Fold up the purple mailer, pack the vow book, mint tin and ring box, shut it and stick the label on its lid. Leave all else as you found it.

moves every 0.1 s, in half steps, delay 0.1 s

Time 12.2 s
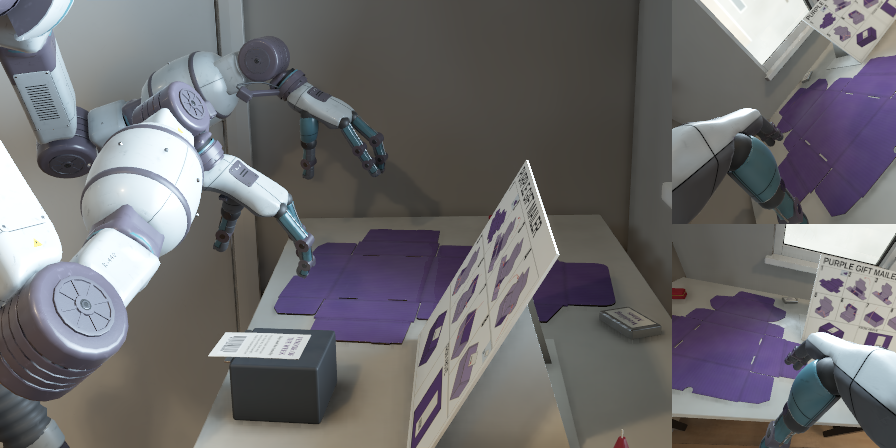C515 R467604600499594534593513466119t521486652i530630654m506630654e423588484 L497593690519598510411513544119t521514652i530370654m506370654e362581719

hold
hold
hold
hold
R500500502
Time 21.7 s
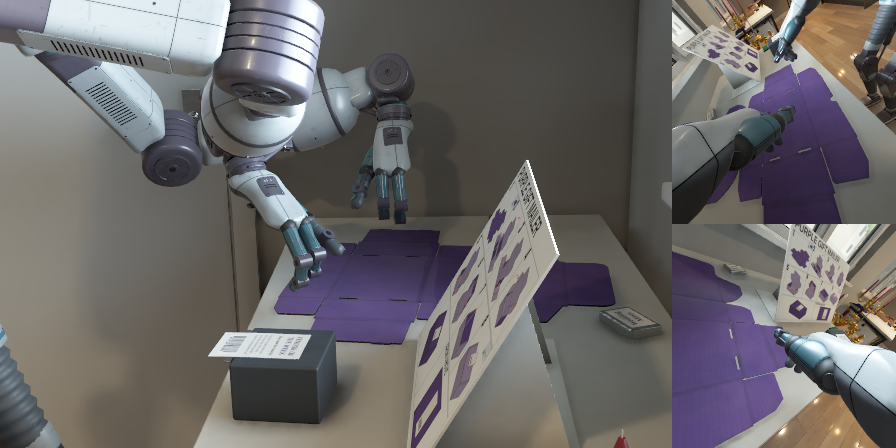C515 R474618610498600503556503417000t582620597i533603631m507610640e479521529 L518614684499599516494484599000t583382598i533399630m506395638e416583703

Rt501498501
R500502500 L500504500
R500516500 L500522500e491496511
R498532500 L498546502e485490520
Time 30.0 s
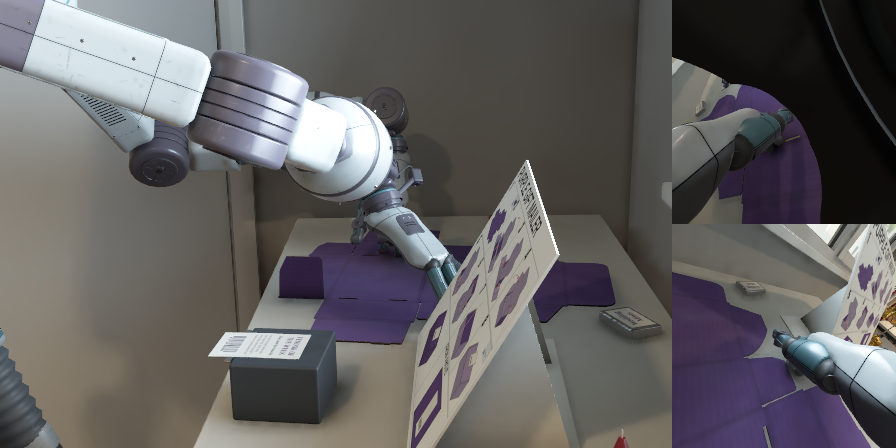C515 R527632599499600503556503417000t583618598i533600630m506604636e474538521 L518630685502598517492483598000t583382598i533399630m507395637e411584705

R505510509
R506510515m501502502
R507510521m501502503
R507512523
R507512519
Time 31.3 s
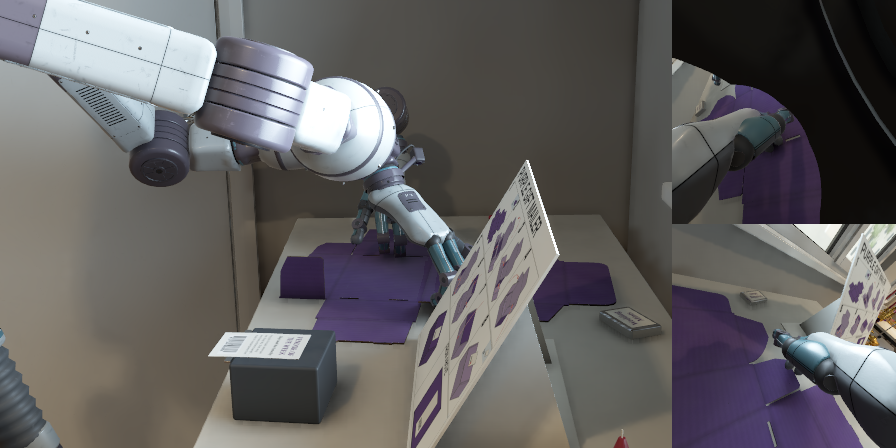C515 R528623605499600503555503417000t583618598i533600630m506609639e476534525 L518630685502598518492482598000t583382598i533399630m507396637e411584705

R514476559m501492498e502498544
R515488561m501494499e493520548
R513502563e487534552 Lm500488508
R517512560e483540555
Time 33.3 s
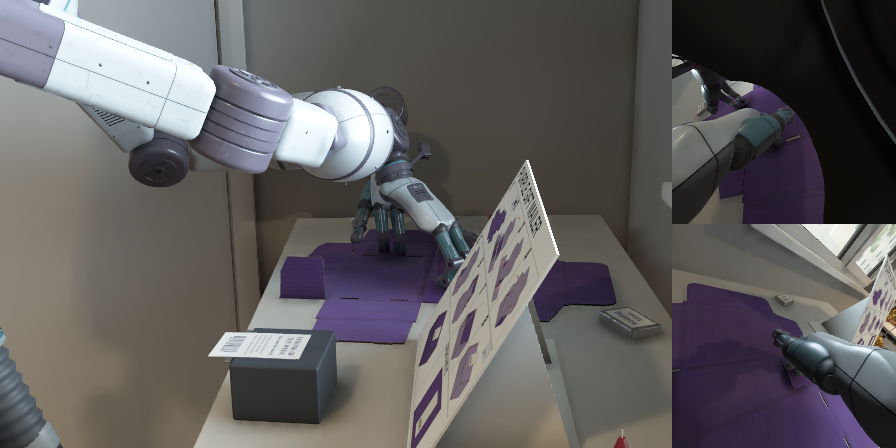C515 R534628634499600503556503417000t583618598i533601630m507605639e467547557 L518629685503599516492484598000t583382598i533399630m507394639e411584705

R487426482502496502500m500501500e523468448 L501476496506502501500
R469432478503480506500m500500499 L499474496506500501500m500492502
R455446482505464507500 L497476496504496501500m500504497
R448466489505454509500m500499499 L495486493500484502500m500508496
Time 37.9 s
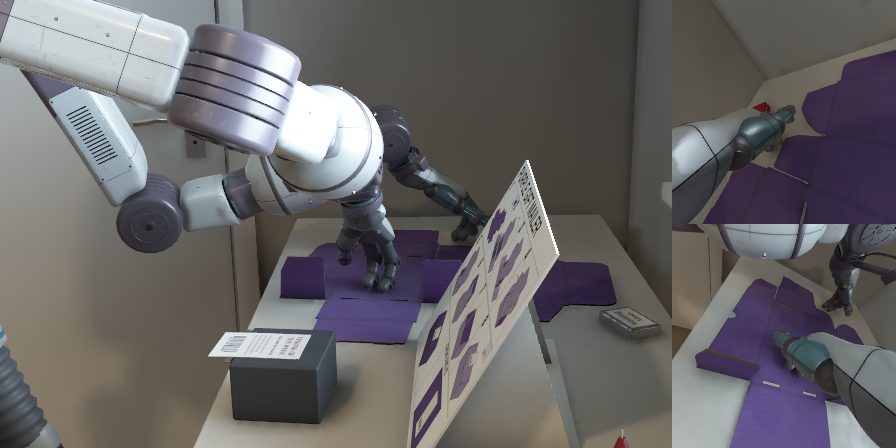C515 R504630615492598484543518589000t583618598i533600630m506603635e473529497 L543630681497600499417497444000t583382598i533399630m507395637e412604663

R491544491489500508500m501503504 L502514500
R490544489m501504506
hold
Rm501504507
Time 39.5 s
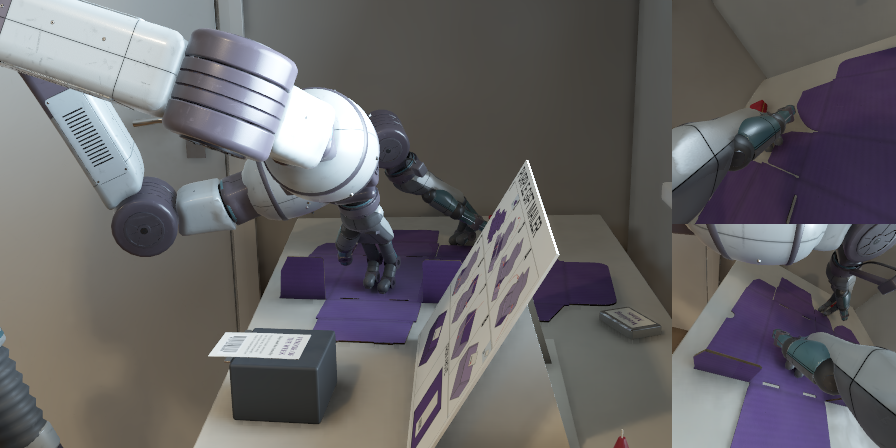C515 R505630616495599485544516589000t583618598i533600630m507601636e472531496 L542632677497600499418497443000t583382598i533399630m506393639e411606661

L504460487
Rm501513509 L503452479m502505498
L501452467m502506498
Rm501514509 L498460458m502506498
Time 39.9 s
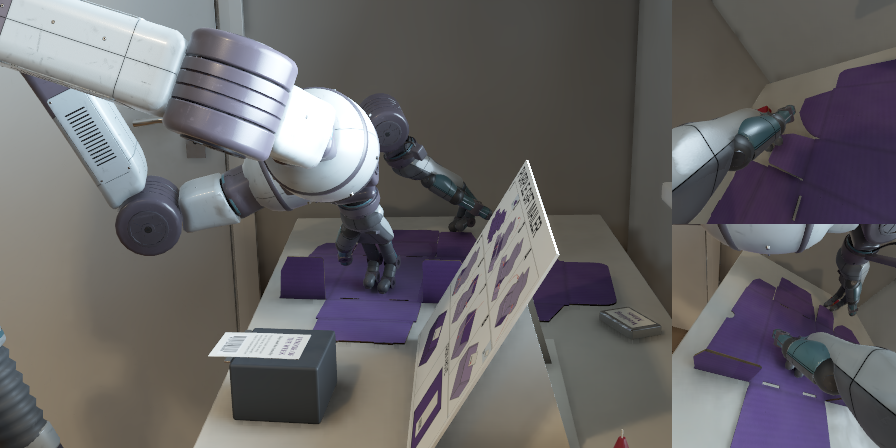C515 R505630615495599485544516589000t583618598i533600630m507602636e472530496 L541623675497600499418497442000t583382598i533399630m506392639e413605660

L497470450m502506499
Rm501514509 L495480448e502498502
L494492444e499496518
Rm501514509 L492504447498502502500e497500506
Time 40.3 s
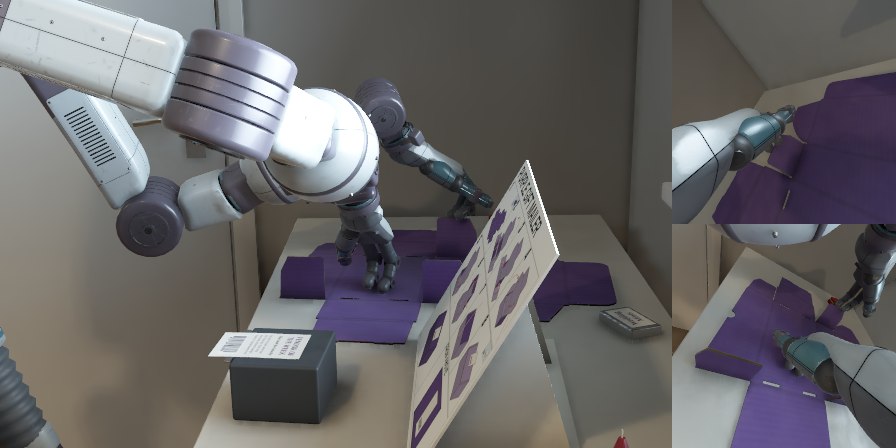C515 R505630615495599485544516589000t583618598i533600630m507603636e472530496 L540616665497600499418497443000t583382598i533399630m508397637e415605658

L495514448
L495522450m500500501
L495532452m500499500e489506495
L496540458m500499500e488500518
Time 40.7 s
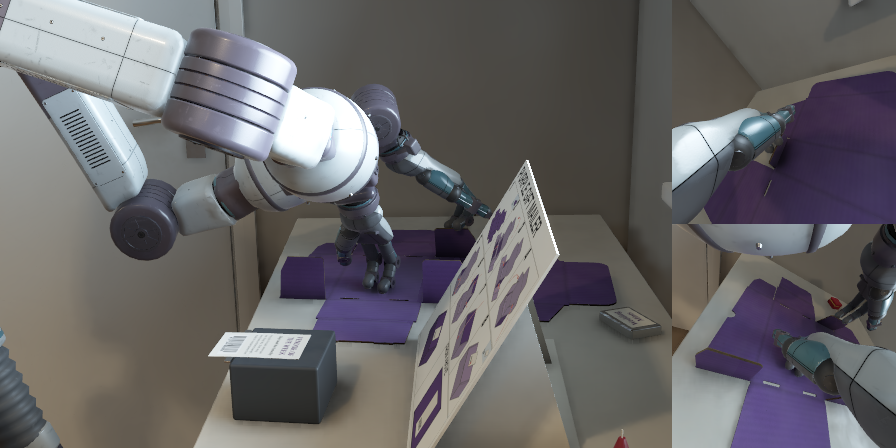C515 R504630615495599485544516589000t583618598i533600630m507603636e472530496 L537618653497600499418497443000t583382598i533400630m508398637e413606656

L498544470m500499500e488502514
L501544478m500499500
L502542486m499498500
Rm501515508 L503532492
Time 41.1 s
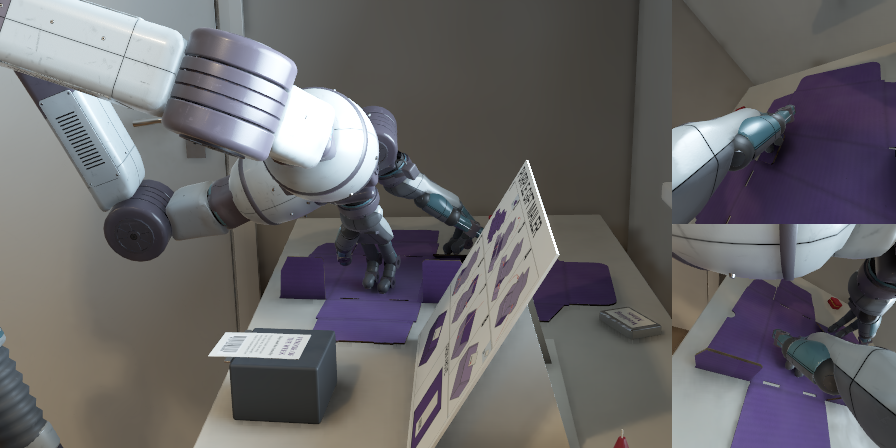C515 R505630615495599485544516589000t583618598i533600630m507603636e472530496 L536627647497600499418497443000t583382598i533400630m508396637e410606658

L504520497m499498501
hold
Lm500499501
L504508501
hold
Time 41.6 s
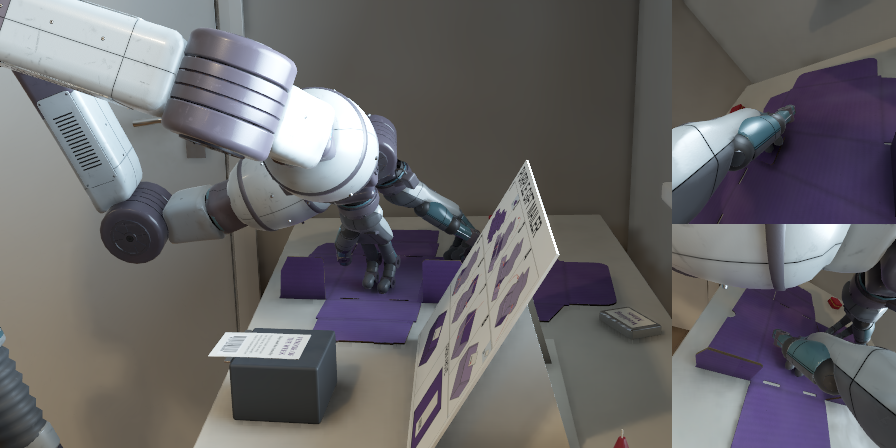C515 R504630615495599485544516589000t583618598i533600630m507604636e472530496 L536629646497600499418497443000t583382598i533400630m507395637e409607657

hold
L505488505
L504466512
L501440522
L491426534
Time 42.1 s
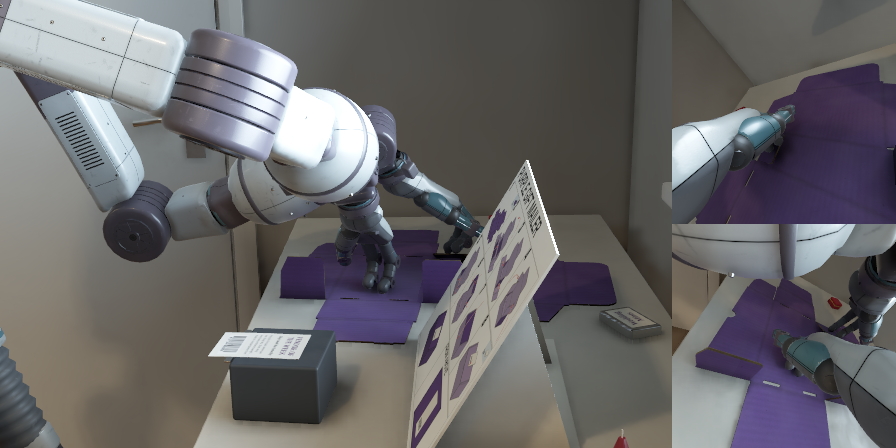C515 R504630615495599485544516589000t583618598i533600630m507603636e472530496 L536624647497600498418497443000t583382598i533400630m507394638e410607658

L473432552
L457448569e479494549
L446468576e459498556
L440482579
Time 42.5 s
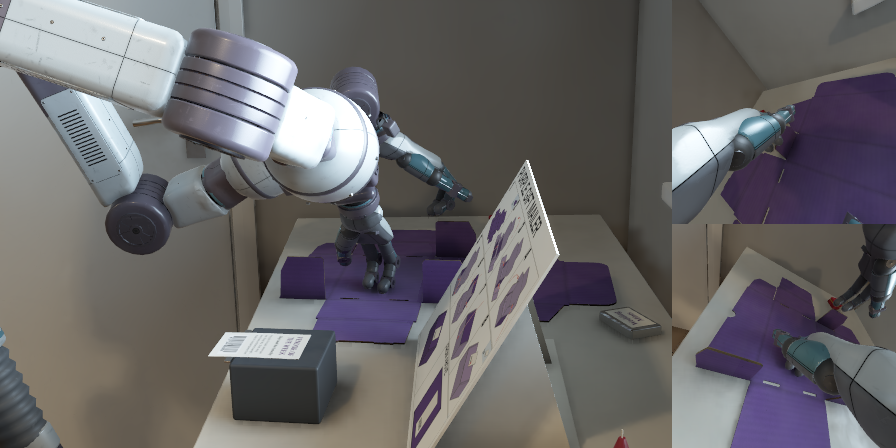C515 R504630615495599485544516589000t583618598i533600630m507604636e472530496 L528609659498600498418497443000t583382598i533400630m507394638e409605665

L432508574
Rm500515508 L427524569
L424536563
L426540561
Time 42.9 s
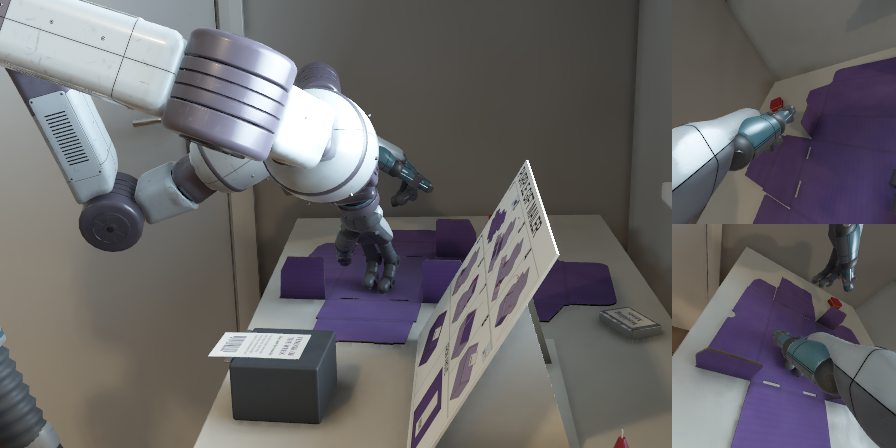C515 R504630615495599485544516589000t583618598i533600630m507604636e472530496 L512610674497600498417497444000t583382598i533400630m507394638e394606675

L425542559
L427542559
L433546554
L446548546
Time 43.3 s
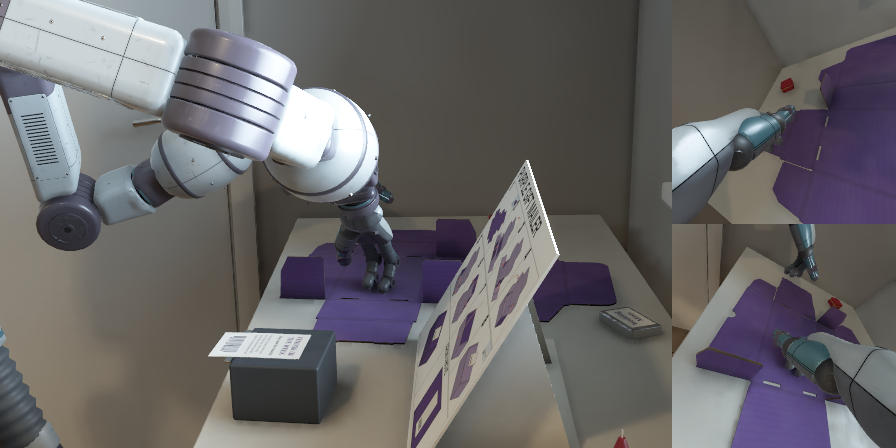C515 R504630615495599485543516589000t583618598i533600630m507604636e472530496 L495618686497600498417497444000t583382598i533400630m507394638e372607680

L469552527
L491552511
Rm501514508 L503542504e486500498
L504530501e492500501
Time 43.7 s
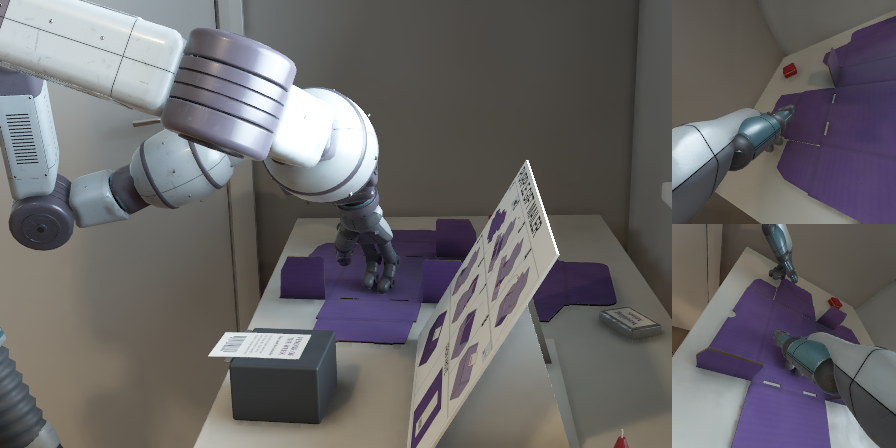C515 R504630615495599485544516589000t583618598i533600630m507604635e472530496 L489628691497600498417496444000t583382598i533400630m507394638e360606680

L504524501
L504520501
L504514501
hold
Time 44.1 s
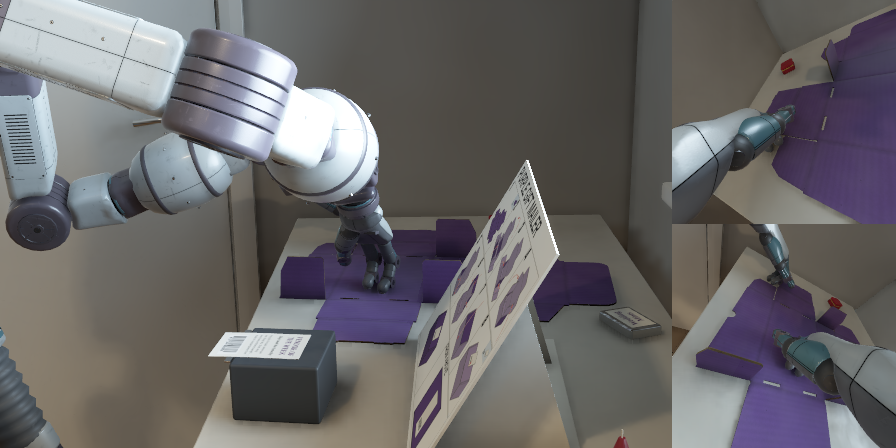C515 R504630615495599485544516589000t583618598i533600630m507604635e472530496 L489631691497600498418497444000t583382598i533400630m507394638e358606680

Rm501514509
Lm500501500
hold
L503508494
L502508488
L500508484
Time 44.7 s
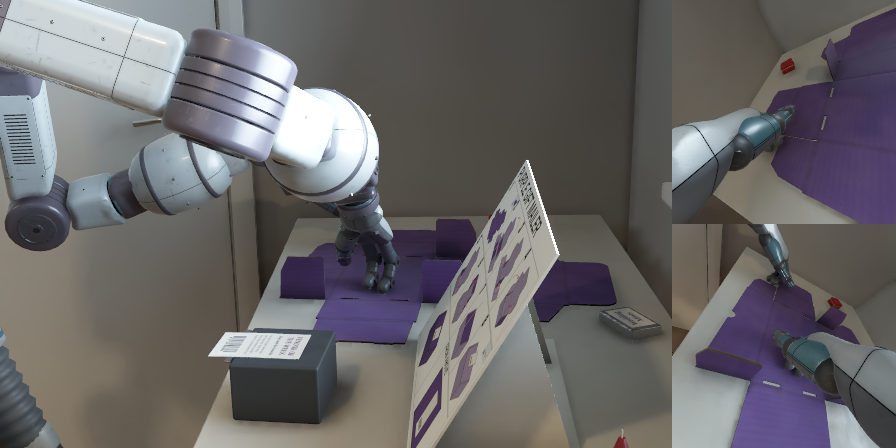C515 R504630615495599485544516589000t583618598i533600630m507603636e472530496 L489632690497600499418497443000t583382598i533400630m507395637e358606680

L500510484
L503508490m501500501
L503506494
L505498495
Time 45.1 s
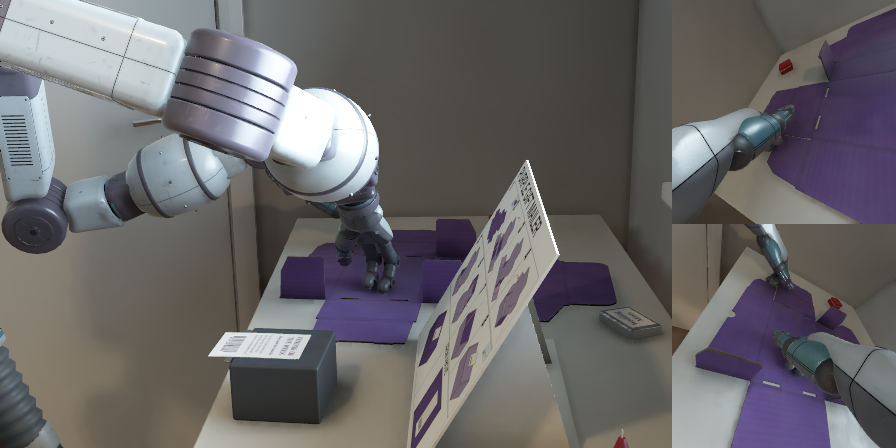C515 R504630615495599485544516589000t583618598i533600630m507603636e472530496 L488632688497600499418497443000t583382598i533400630m506393637e357607678

L505488493m502503501
L505470491m502504500
L502458486m502506499
Rm501515508 L500454474
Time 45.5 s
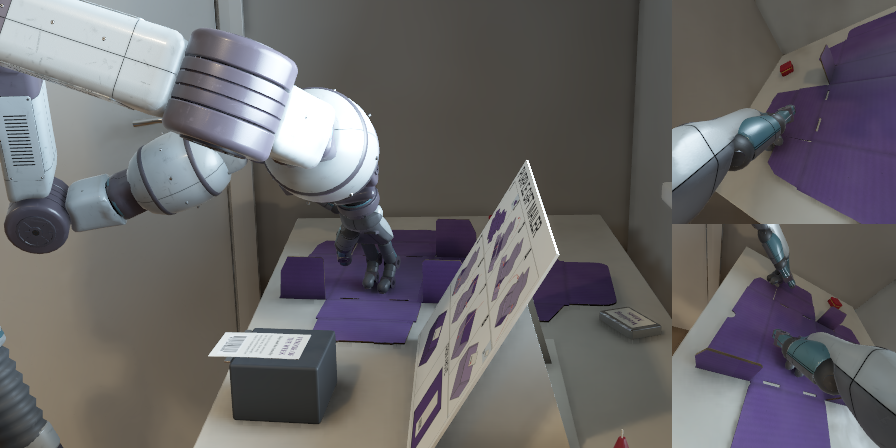C515 R505630615495599485544516589000t583618598i533600630m507603636e472530496 L488628687497600499418497443000t583382598i533400630m506391639e359607678

L499456464m501508498
Rm501516508 L497466452
L494476446m501508499
L492490441m501508500
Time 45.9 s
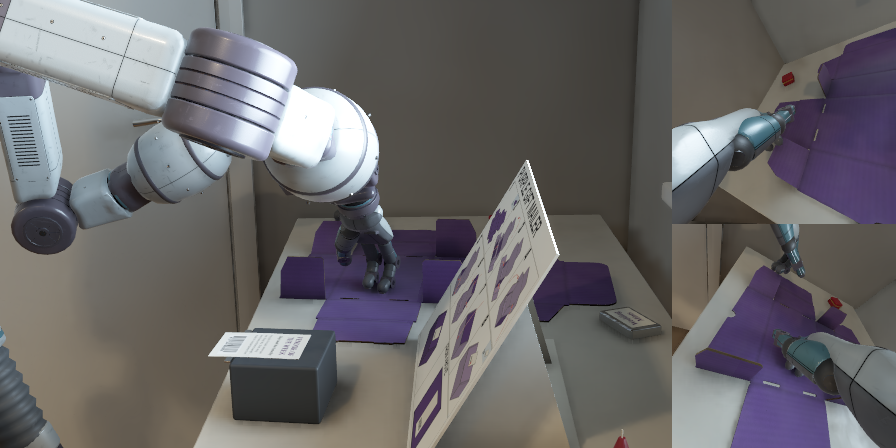C515 R504630615495599485544516589000t583618598i533600630m507603635e472530496 L487617681498600499418498443000t583382598i533400630m507393637e362608677

L491504439e501508480
L494510444m500498501
L495518448m499495501
L495530452
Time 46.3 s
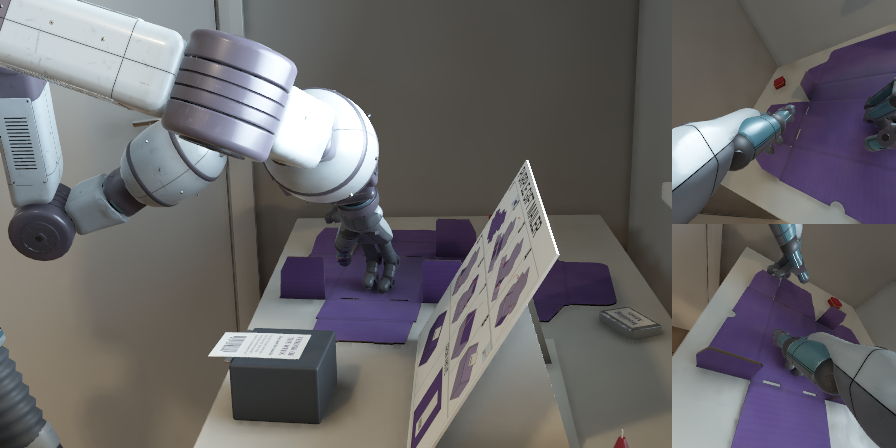C515 R504630615495599485544516589000t583618598i533600630m507604635e472530496 L484616668497600499418497443000t583382598i533400630m508400637e362609672

L496538456
Rm501514509 L497546464
L498548474
L502542484
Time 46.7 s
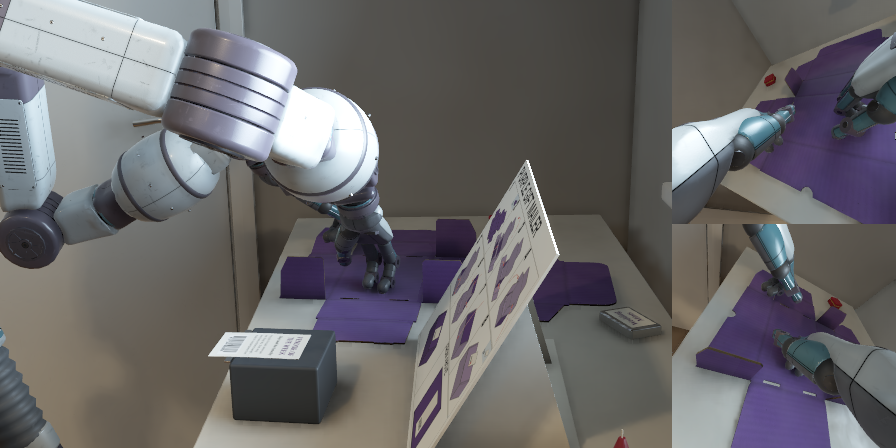C515 R504630615495599485544516589000t583618598i533600630m507604635e472530496 L482623658497600499418497443000t583382598i533399630m507395638e359611666

L503534494
L504520499
hold
L502504502
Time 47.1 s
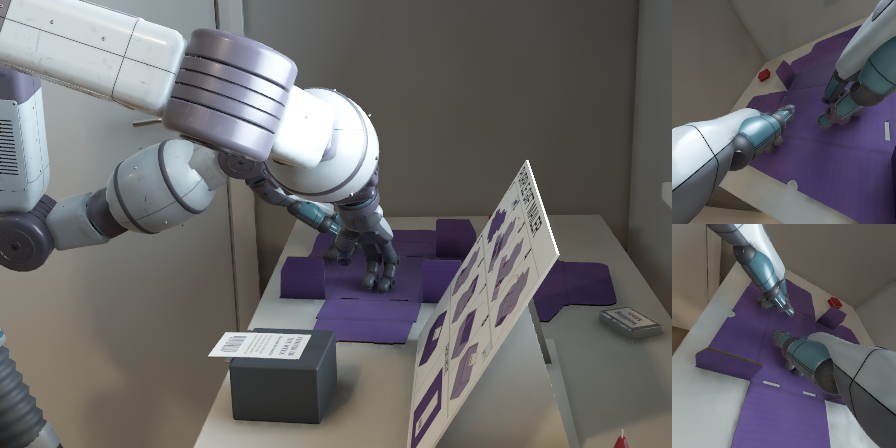C515 R504630615495599485544516589000t583618598i533600630m507603636e472530496 L482629656497600499418496443000t583382598i533400630m507395638e356611664

hold
L504504501
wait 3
L506506501
L508506503
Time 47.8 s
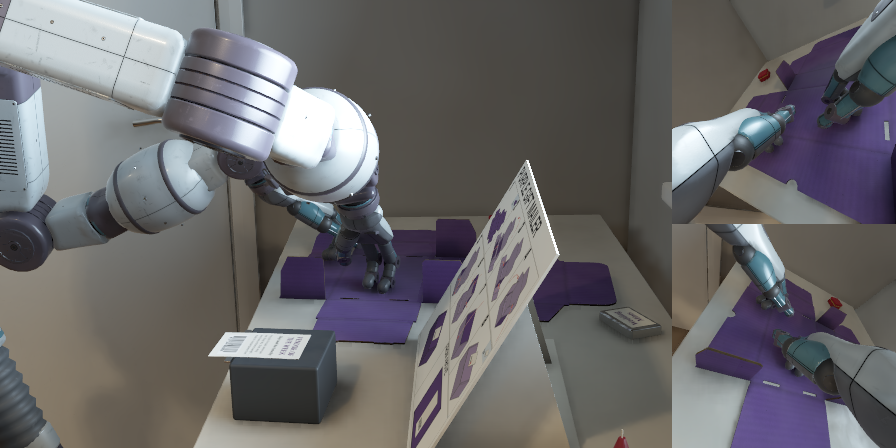C515 R504630615495599485544516589000t583618598i533600630m507603636e472530496 L482629656497600498418497443000t583382598i533400630m507395638e356611664

hold
Rm500515508
hold
hold
L505486509e508498513
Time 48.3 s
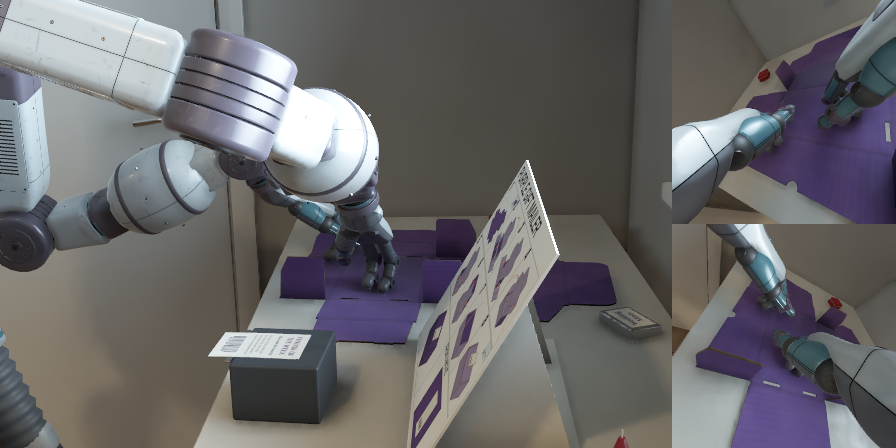C515 R504630615495599485543516589000t583618598i533600630m507603635e472530496 L483629656497600498418497443000t583382598i533400630m507395638e356611664

L507468519
L512466543
L517474564
L522486584
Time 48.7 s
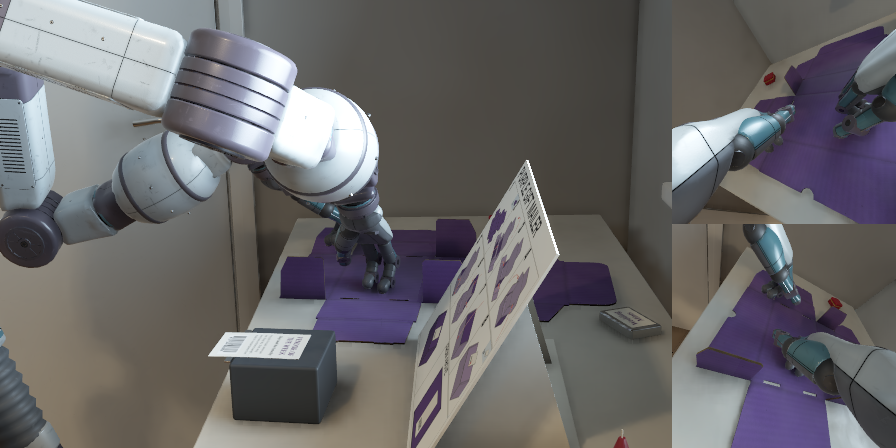C515 R504630615495599485543516589000t583618598i533600630m507604635e472530496 L484623662497600499418497444000t583382598i533400630m507395638e359611668

Rm501514509 L524496596
L522502600e505482552
L521502594e505482550
L518504574e503486536
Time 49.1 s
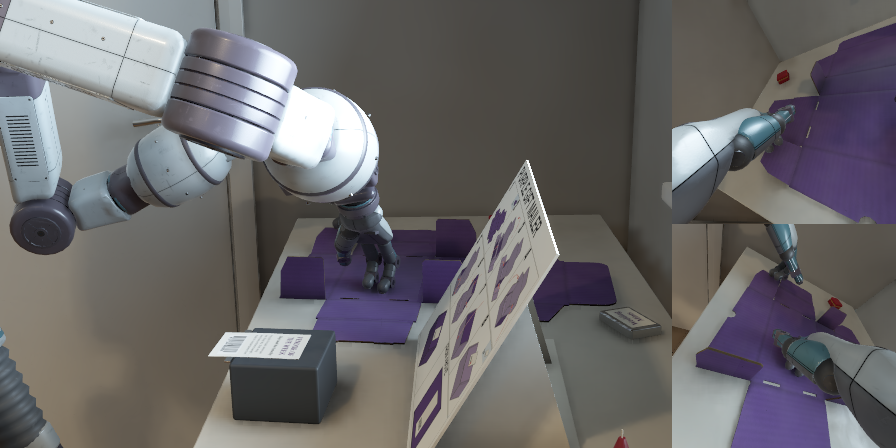C515 R504630615495599485543516589000t583618598i533600630m507603636e472530496 L487621682497600498417496444000t583382598i533399630m507395638e361607677

L513504549
L509504523
L505504507
hold
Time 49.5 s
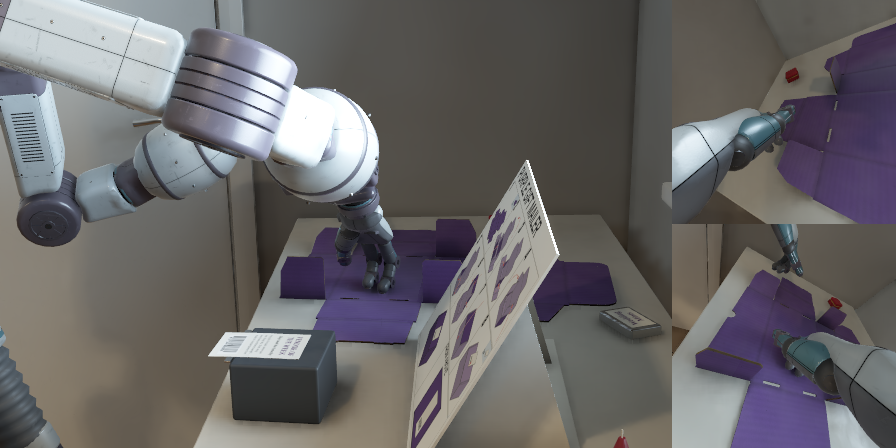C515 R504630615495599485543516589000t583618598i533600630m507603636e472530496 L489621691497600498418496444000t583382598i533399630m507395638e362605683

hold
L505524503
L505540505
Rm501515508 L505542503
L505534503
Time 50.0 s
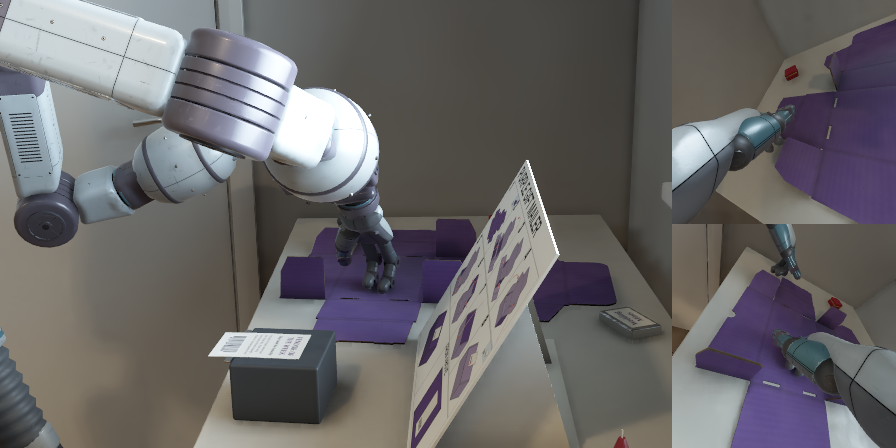C515 R504630615495599485543516589000t583618598i533600630m507603636e472530496 L489625691497600498418496444000t583382598i533399630m507395638e361605682

L505528503
L505522503
L505520503
L504520501
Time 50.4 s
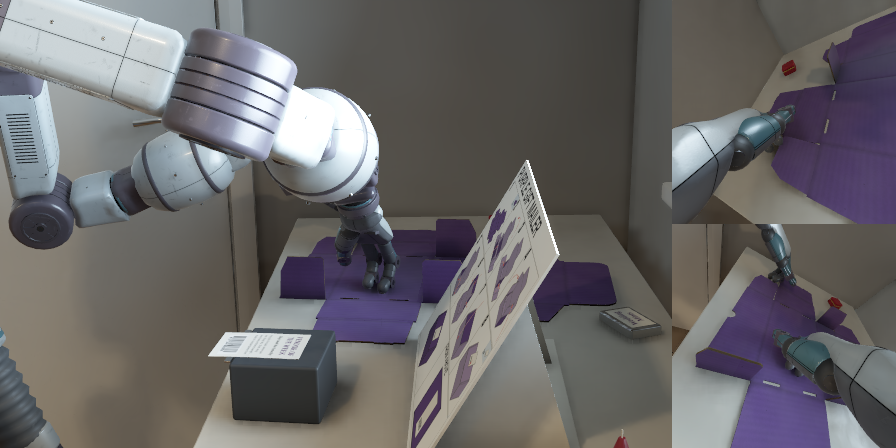C515 R504630615495599485544516589000t583618598i533600630m507604635e472530496 L489630691497600498418496444000t583382598i533399630m507395638e359606681

hold
L504508501
hold
hold
L503508494
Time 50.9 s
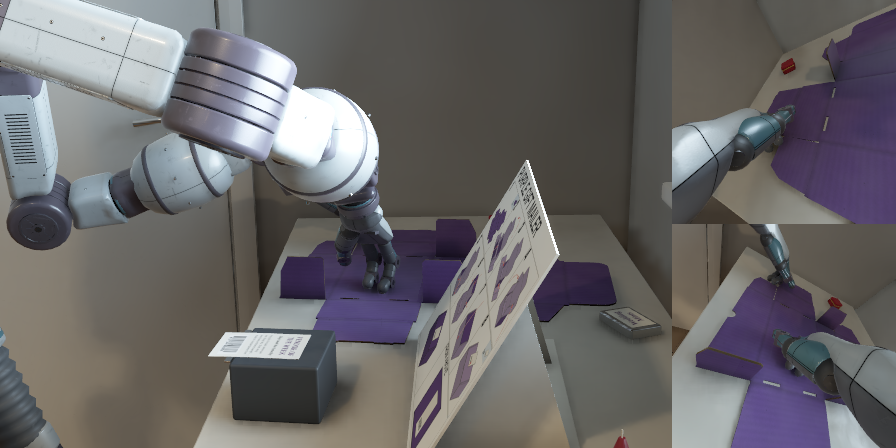C515 R504630615495599485544516589000t583618598i533600630m507604635e472530496 L489632691497600499418497443000t583382598i533399630m507395637e359606680

L500508484
L499508480m501499501
L499510480
L502508488
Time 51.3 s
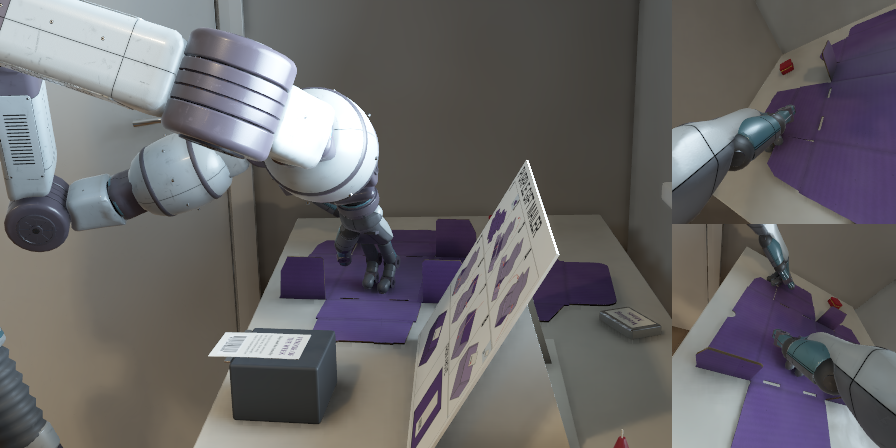C515 R504630615495599485544516589000t583618598i533600630m507604635e472530496 L489632689497600499418497443000t583382598i533399630m507395637e358607679

L503506495
L504498497
L503488495
Rm501514509 L505472491m501503500
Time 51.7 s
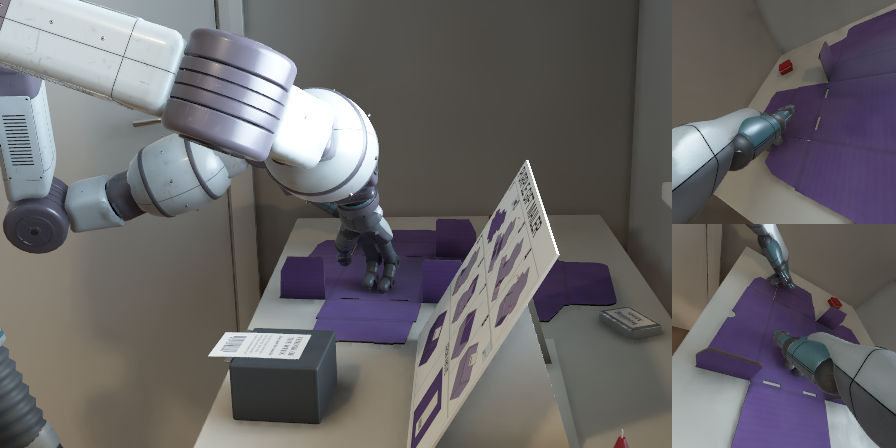C515 R504630615495599485544516589000t583618598i533600630m507604635e472530496 L488631687497600499418497443000t583382598i533399630m507393638e358607678

L504460485
L501456478
L498456468m500503499
L496464458e514502496
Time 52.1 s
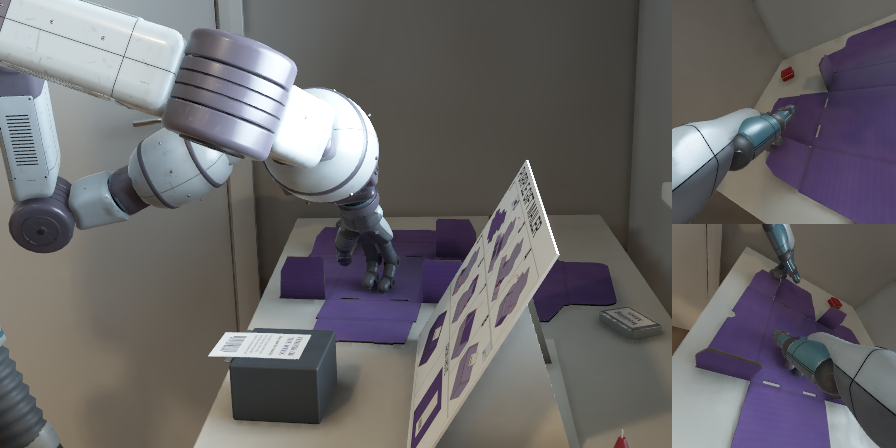C515 R504630615495599485544516589000t583618598i533600630m507603636e472530496 L488623685497600499418497443000t583382598i533399630m507394638e361607678

L495472450m500503499e513504492
L494486446
L494498444
L494510444m500502501
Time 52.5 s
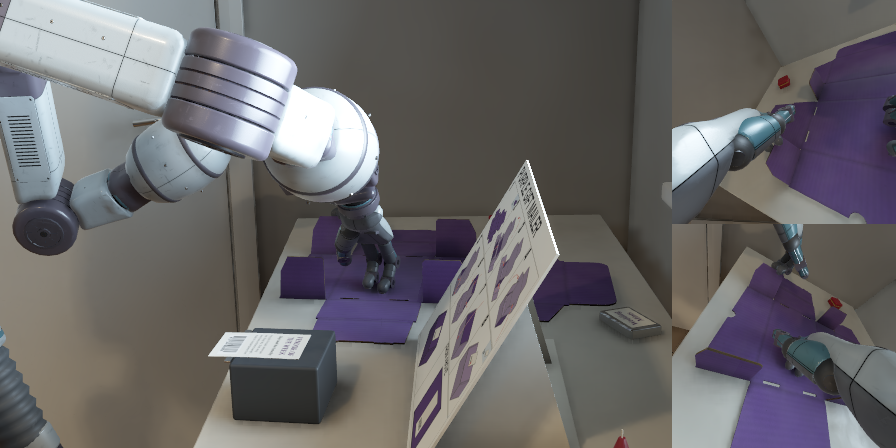C515 R504630615495599485544516589000t583618598i533600630m507603636e472530496 L486616675498600499418497443000t583382598i533399630m507395637e363608676

L494520446m500501501
Rm501515508 L495530450
L496540454m501501501
L497548464
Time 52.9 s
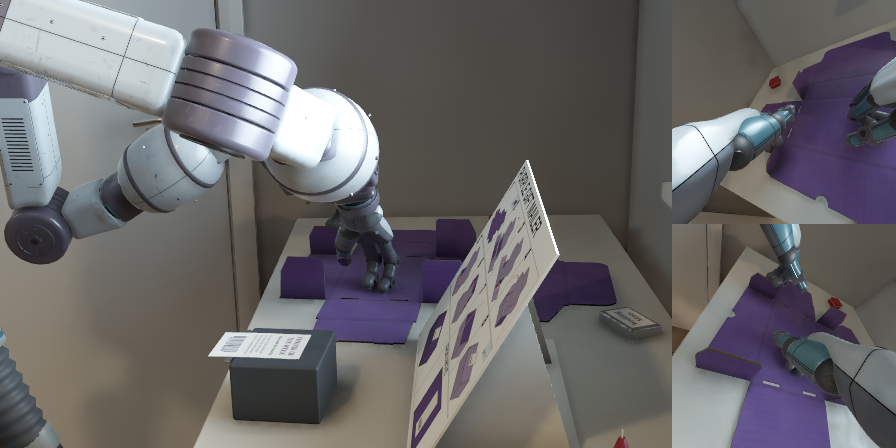C515 R504630615495599485544516589000t583618598i533600630m507603636e472530496 L484618663497600499418497443000t583382598i534401630m506395636e361610670

L498550474i498497499
L500546484i498496498
Rm500514509 L503538494m501501502
L504522499i500501500
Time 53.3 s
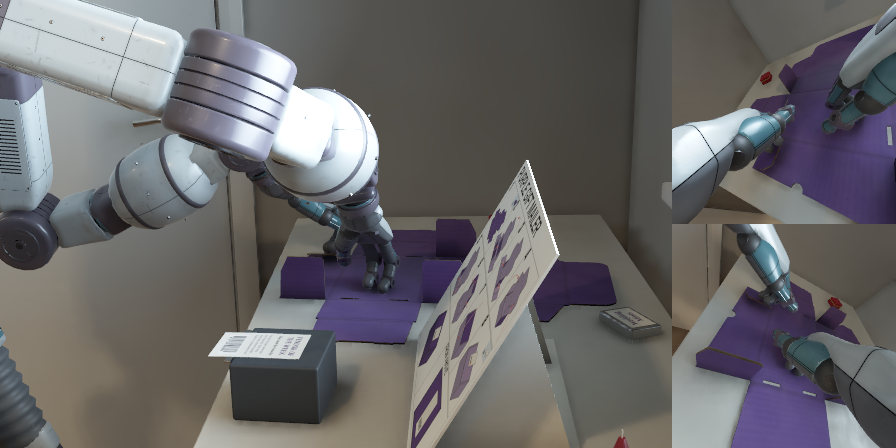C515 R504630615495599485544516589000t583618598i533600630m507604635e472530496 L483627656497600499417497444000t583382598i533399630m507396638e357611665

Li500501500
Lm500499501
Lm500498501
hold
Lm500498501
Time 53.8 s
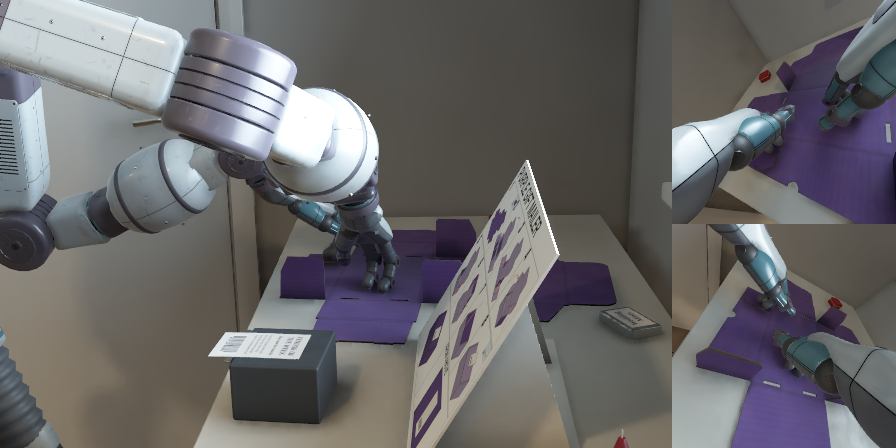C515 R504630615495599485543516589000t583618598i533600630m507604636e472530496 L483629656497600499418497443000t583382598i533400629m507396637e356611664

Rm501514508 L504506501m500498501
L505492505e508498511
L505472509m500498501
L507446519
R493544493 L506434525498504502500m499499500
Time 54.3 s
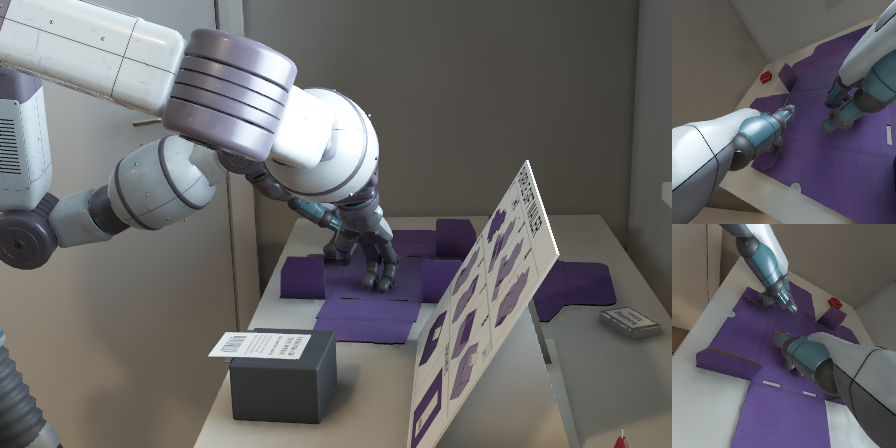C515 R504630615495599485543516589000t583618598i533600630m507603635e472530496 L483626657497600499418497443000t583382598i533400629m507395638e358611666

R493528495491500509500 L501436536501520504500m499500499
R496508499495500505500 L494450541501536506500m500501499
R498492502496500503500 L488468542499546506500
R501480504496498503500e507478507 L484482541497548506500
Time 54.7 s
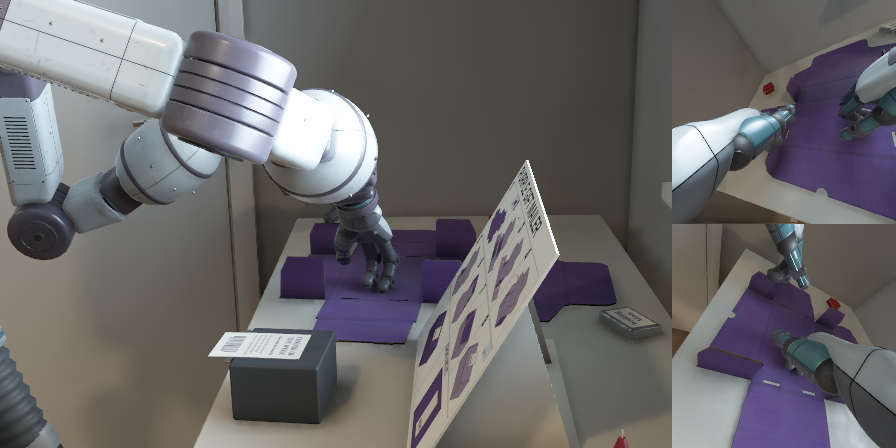C515 R504629614495599486544514589000t583618598i533600630m507606639e472531494 L482612663495600500411495456000t583382598i533400629m507394638e362608676

R501476504m500507502e509474507 L481490539499548506500
R501478508497500505500m500495498e508480511 L481492537499550506500
R504490532499504504500m499491496e511496533 L481494535499550508500
R516492558501506504500m499490495e514502557 L481492537499550508500
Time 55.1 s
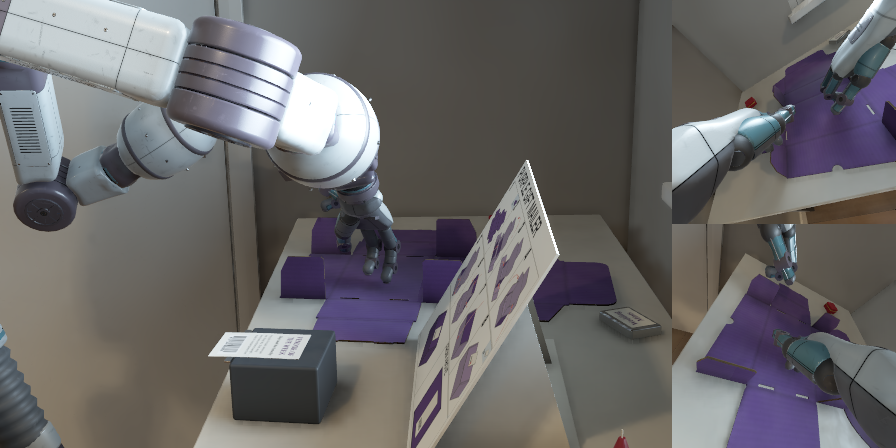C515 R505624616495599485543515589000t583618598i533600630m507616643e473527495 L478608671491600502401491491000t583382598i533400629m507395637e357599695

R518498570501504504500m500493496e513508567 L481494539497550508500
R517502564500504502500e510510559 L481496539497548506500
R508516539e503516538 L479498535499548506500
R502528514502502500500e498520516 L476498532499550506500
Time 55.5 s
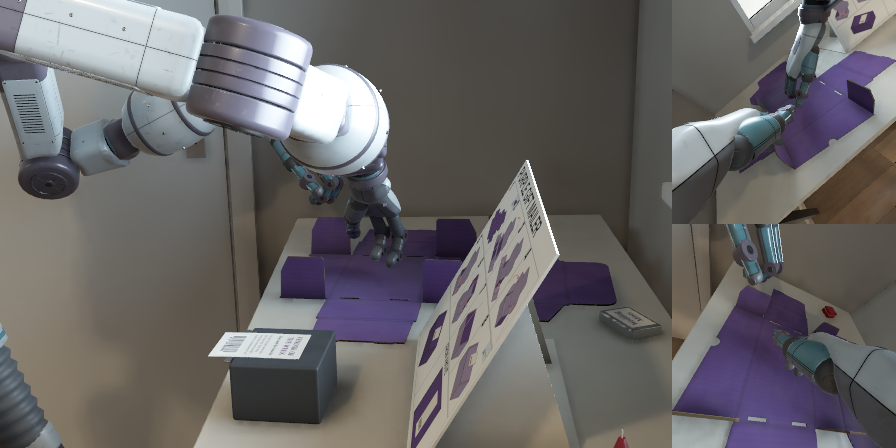C515 R508622629492599486546516587000t583618598i533600630m507605638e476527507 L474605679488599506405487528000t583382598i533400629m507395637e355588710

R500534498e495520507 L476496530499550504500
R497538496500500502500 L476500530498548502500
R496538499494500503500 L478502527498544502500
R492542499491500505500 L479506523500538502500
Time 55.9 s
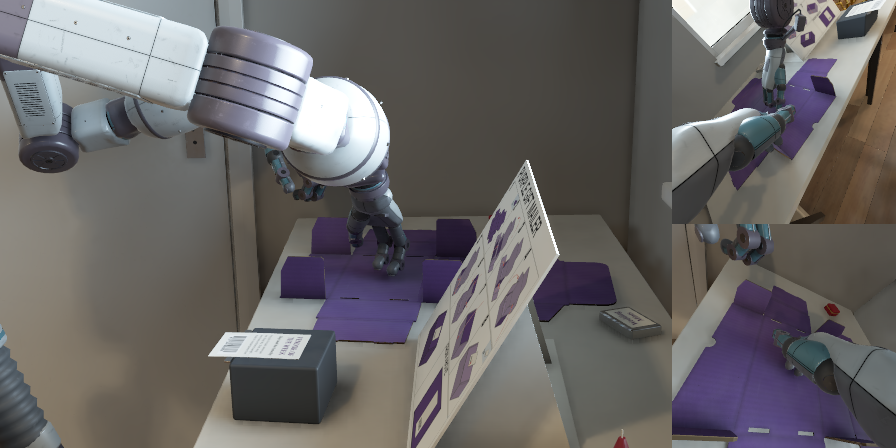C515 R509628630492599486547516587000t583618598i533600630m507605637e475531510 L469604685489599510422485561000t583382598i533400629m507395637e353577721

R490542497489500506500m500501501 L486506518500526502500
R487550492489500508500m500503503 L491506511500514502500
R486550490m500504505 L499504504500506502500
Rm501504506
